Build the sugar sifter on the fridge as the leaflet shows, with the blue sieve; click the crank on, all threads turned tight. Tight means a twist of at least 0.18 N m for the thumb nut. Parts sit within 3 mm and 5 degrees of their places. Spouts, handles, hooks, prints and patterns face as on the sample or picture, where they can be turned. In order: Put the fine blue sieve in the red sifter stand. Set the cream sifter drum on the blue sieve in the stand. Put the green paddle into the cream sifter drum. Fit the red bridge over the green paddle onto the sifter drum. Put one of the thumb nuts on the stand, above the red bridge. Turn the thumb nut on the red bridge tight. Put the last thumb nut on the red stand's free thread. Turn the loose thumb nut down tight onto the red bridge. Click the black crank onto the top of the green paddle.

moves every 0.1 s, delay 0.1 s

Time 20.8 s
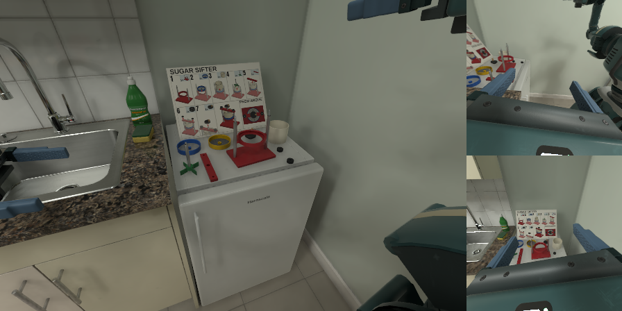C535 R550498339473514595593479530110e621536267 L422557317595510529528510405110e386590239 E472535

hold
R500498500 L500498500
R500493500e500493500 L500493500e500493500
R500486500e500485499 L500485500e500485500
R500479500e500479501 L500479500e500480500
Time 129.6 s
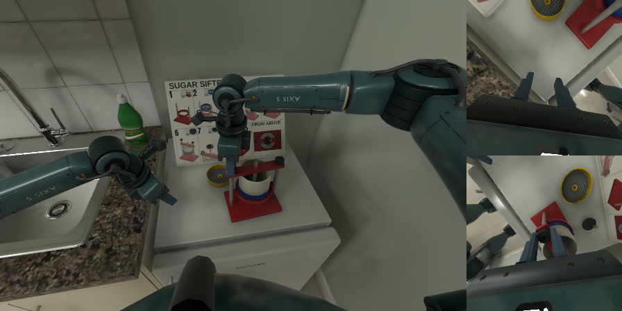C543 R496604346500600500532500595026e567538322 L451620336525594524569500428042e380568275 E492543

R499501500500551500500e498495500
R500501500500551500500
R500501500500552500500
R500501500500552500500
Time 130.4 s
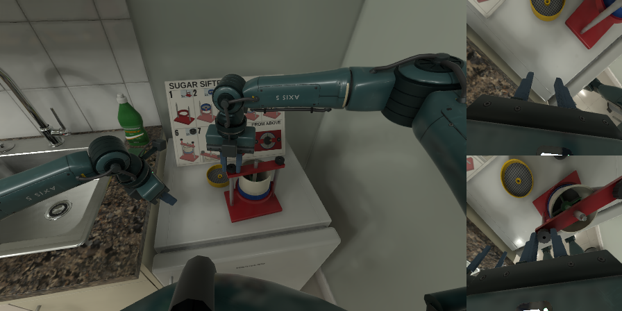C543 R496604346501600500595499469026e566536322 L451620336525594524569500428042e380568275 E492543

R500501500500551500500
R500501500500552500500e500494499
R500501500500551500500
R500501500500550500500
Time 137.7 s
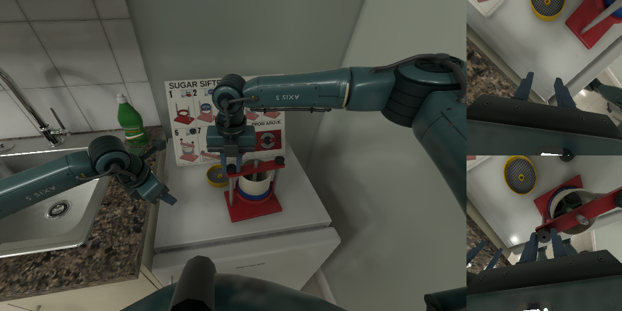C543 R496604346500600500598499479026e566536322 L451620336525594524569500428042e380568275 E492543

R500500501501552500500
R500500501500552500500e498496500
R500500501500551501500
R500501501500550501500
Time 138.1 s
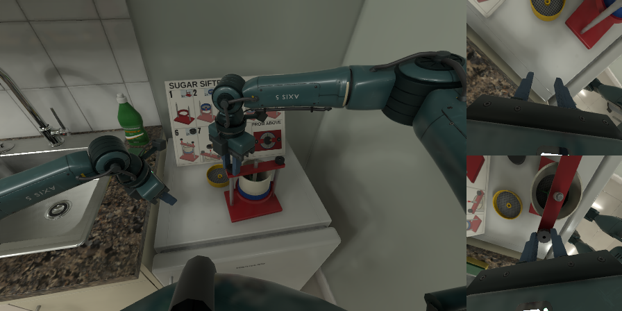C543 R496604346501600500555499416026e566535322 L451620336525594524569500428042e380568275 E492543

R500501500500543500500
R500500500500533500500
R500500500500518500500
hold
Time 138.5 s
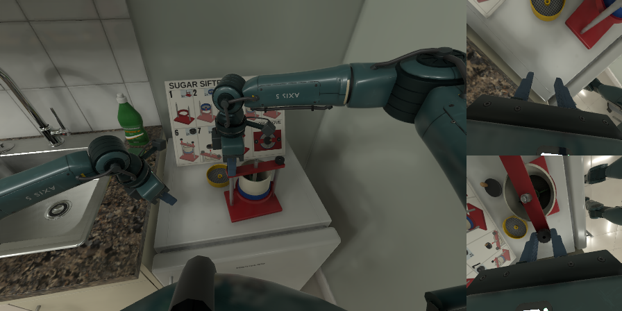C543 R496604346500600500500500400026e566534321 L451620336525594524569500428042e380568275 E492543

R500500500500501500500
hold
R500500500500499500510
R500500500500494500508
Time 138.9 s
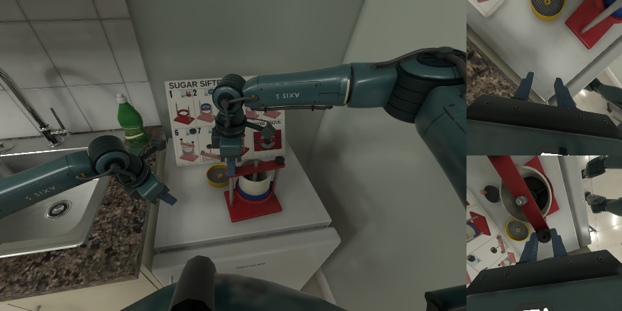C543 R496604346500600500498500400026e566534321 L451620336525594524569500428042e380568275 E492543

R500500500500487500500
R501500500500471500500
R500500500500456500500
R500501500500450500500e500501500
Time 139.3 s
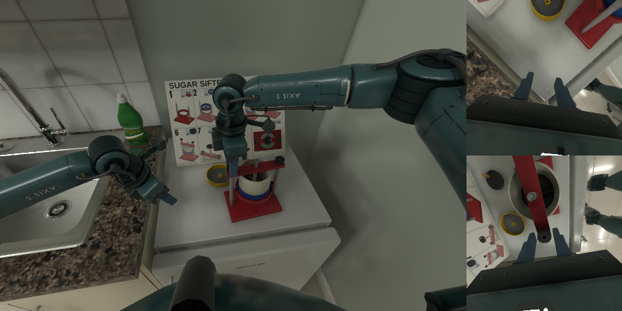C543 R496604346500600500539500408034e566535321 L451620336525594524569500428042e380568275 E492543

R500500500501449500500
R500499500501449500500
R500500500500449499500
R500500501500449499500
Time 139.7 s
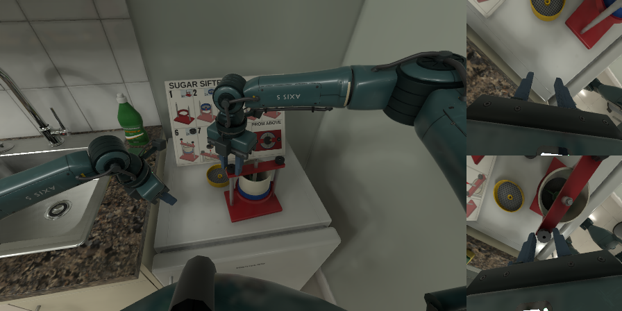C543 R496604346500600500592500462034e566536322 L451620336525594524569500428042e380568275 E492543

R500500500500448500500
R500500500500449500500
R500500500500449500500e500500500
R500500500500448500500
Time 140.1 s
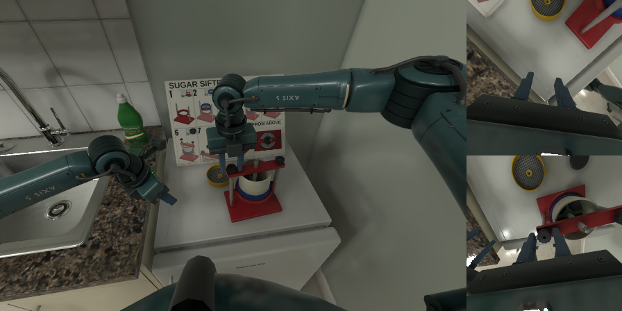C543 R496604346500600500593500538034e566537322 L451620336525594524569500428042e380568275 E492543

R500500500500449500500
R500500500500449500500
R500500500500449500500
R500500500500449500500
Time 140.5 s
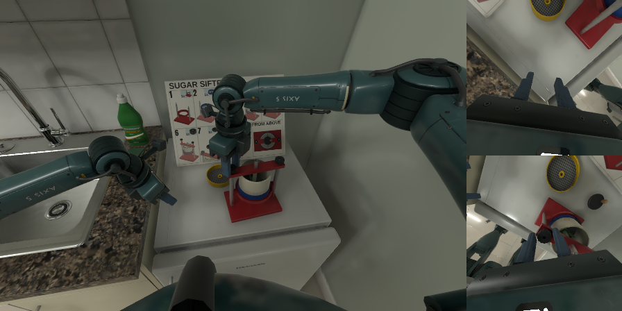C543 R496604346500600500548500588034e566538322 L451620336525594524569500428042e380568275 E492543

R500500500500448500500
R500500500500449500500e499497500
R500500500500449500500
R500499500500449500500
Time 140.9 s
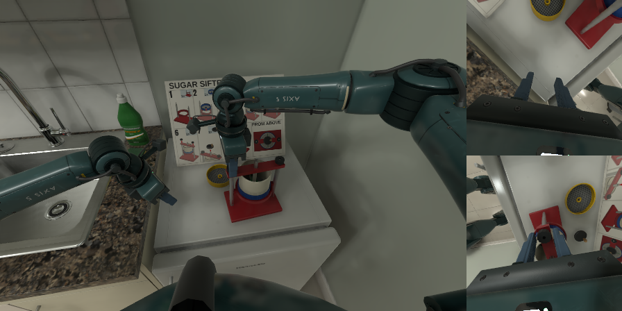C543 R496604346500600500463500593034e566538322 L451620336525594523569500428042e380568275 E492543

R500500500500448500500
R500500500501448500500
R500500500500449500500
R500500500500449499500
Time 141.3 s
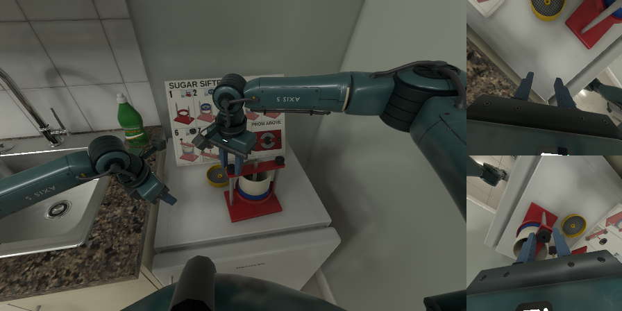C543 R496604346500600500408500540034e567539322 L451620336525594524569500428042e380568275 E492543

R500500500500449499500
R500500500500449500500
R500500500500449500500
R500500500500449500500e499497500
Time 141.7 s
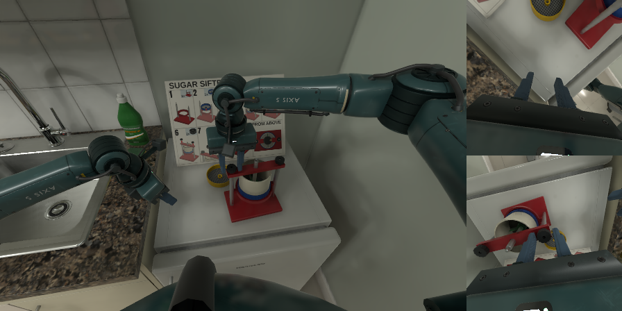C543 R496604346500600500404500474034e567540322 L451620336525594524569500428042e380568275 E492543

R500500500500450500500
R500499500500457500500
R500500500500467500500
R500500500500482500500
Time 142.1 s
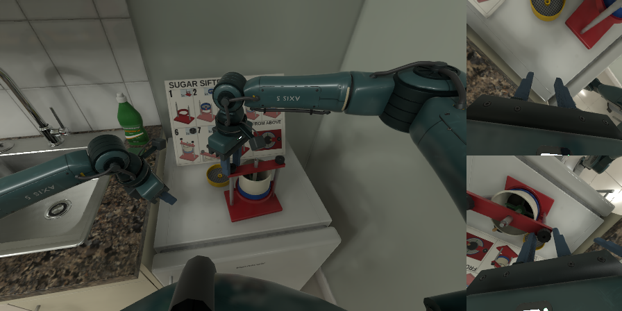C543 R496603346500600500447500415034e567539322 L451620336525594524569500428042e380568275 E492543

R500500500500494500500
hold
hold
R500500500500506500488
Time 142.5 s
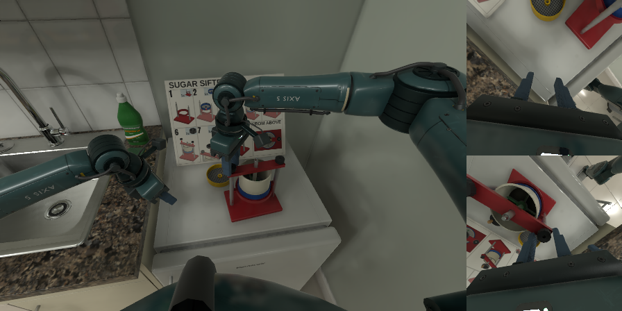C543 R496603346500600500451500413034e567539322 L451620336525594524569500428042e380568275 E492543

R500500500500514500500
R500500500500529500500
R500500500500543500500
R500500500500550500500
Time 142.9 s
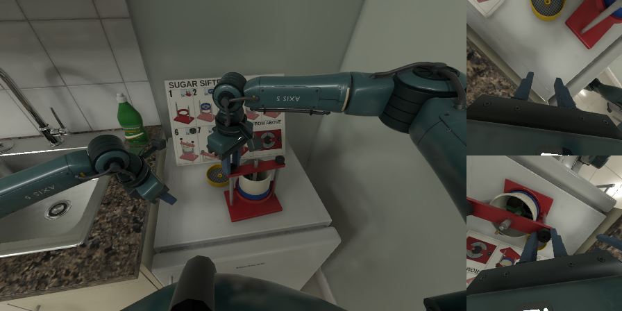C543 R496603346500600500420500440026e567539322 L451620336525594524569500428042e380568275 E492543

R500500500500552500495
R500500500500551500500
R500500500500551500500
R500500500500552500500e499495500
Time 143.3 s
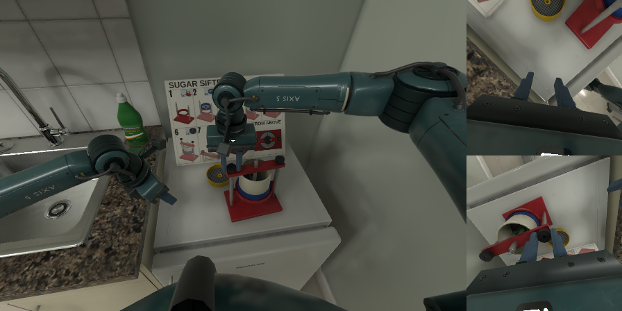C543 R496603346500600500401500514026e567539322 L451620336525594524569500428042e380568275 E492543

R500500500500552500500
R500500500500552500500
R500500500500551501500
R499501500500551501500
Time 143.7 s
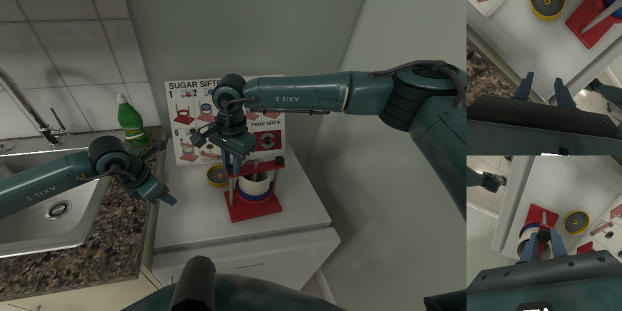C543 R496604346500600500439500579026e567538322 L451620336525594523569500428042e380568275 E492543

R499501500500552500500
R499501500500552500500
R499501500500551500500
R499501500500551500500
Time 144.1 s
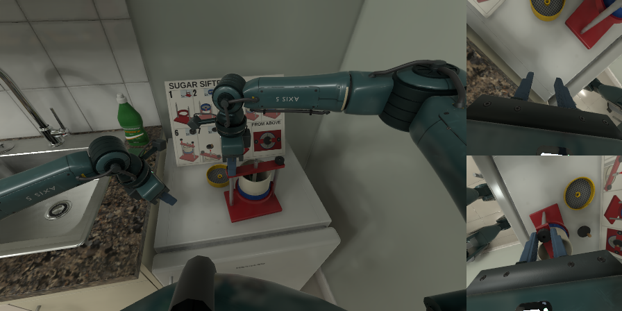C543 R496604346501600500513500599026e566538322 L451620336525594524569500428042e380568275 E492543

R499501500500552501500e499496500
R499501500501551501500
R499501500500551500500
R499501501500551500500
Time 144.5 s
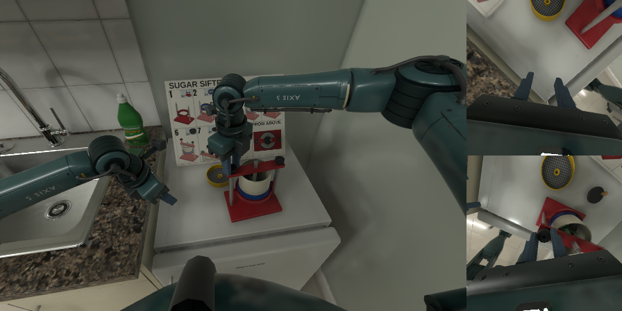C543 R496604346500600500579500561026e566537322 L451620336525594524569500428042e380568275 E492543

R500501501500551500500
R500501501500552500500
R500501501500552500500
R500501501501551500500
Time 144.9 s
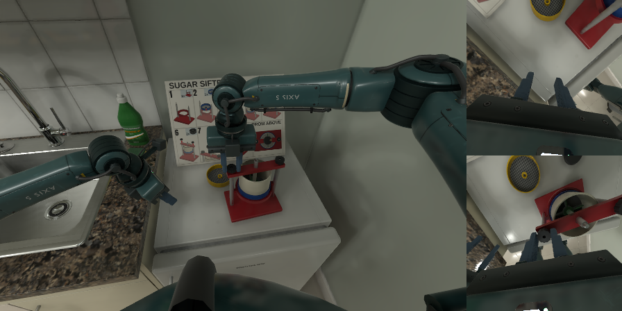C543 R496604346501600500600499498026e566536322 L451620336525594524569500428042e380568275 E492543

R500501501501552500500e498495500
R500501501500551501500
R500501501500551501500
R500501501500552500500
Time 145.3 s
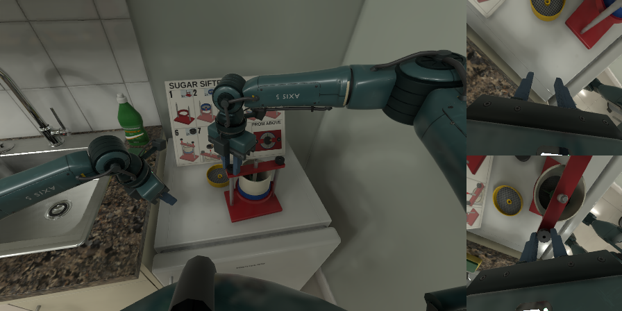C543 R496604346500600500562500422026e566535322 L451620336525594524569500428042e380568275 E492543

R500501500500550500500
R500501500500543500500
R500501500500533500500
R500501500500518500500
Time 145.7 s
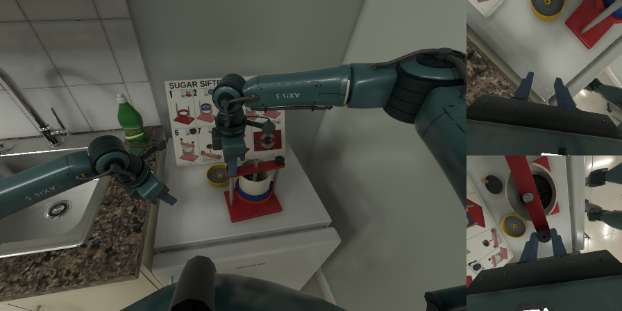C543 R496604346500600500503500400026e566534322 L451620336525594524569500428042e380568275 E492543

R500501500500506500500
hold
hold
R500501500500494500510
